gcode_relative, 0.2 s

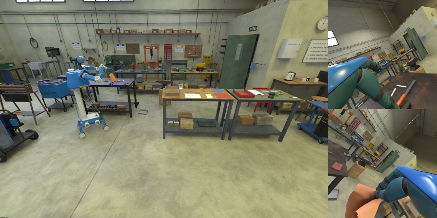R 560 -238 458, 40 3 -91, 91 8 40, 0, tips 19 38 125, 22 52 126, 8 48 124. L 599 363 380, 63 -3 -77, -71 -41 -57, 96, tips 15 12 123, 21 -106 124, 4 -106 125. Base. Camera -118 -3124 988, 50 75 -43, 83 -56 0

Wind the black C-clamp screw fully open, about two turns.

M100 (base) 12.0 12.7 -1.1
